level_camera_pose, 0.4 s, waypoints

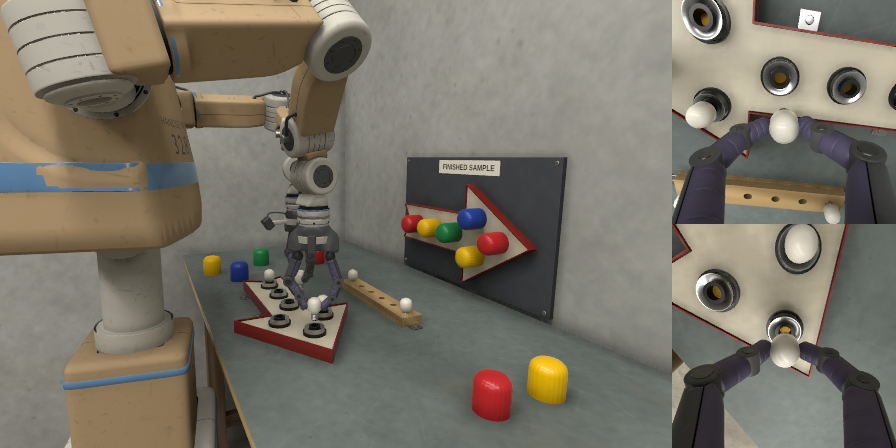R -41 268 734, 0 100 0, 100 0 -5, 20, tips 0 -18 146, 0 19 146. L -79 260 891, 1 100 1, -58 0 82, 20, tips 0 19 146, 0 -18 146. Base. Camera 351, 0 16 99, 100 0 0
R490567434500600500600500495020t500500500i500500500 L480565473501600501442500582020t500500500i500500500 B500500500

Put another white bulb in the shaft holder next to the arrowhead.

R490567433500600500600500496005t500512496i500484493 L474567467500600500413500549005t500489496i500514495
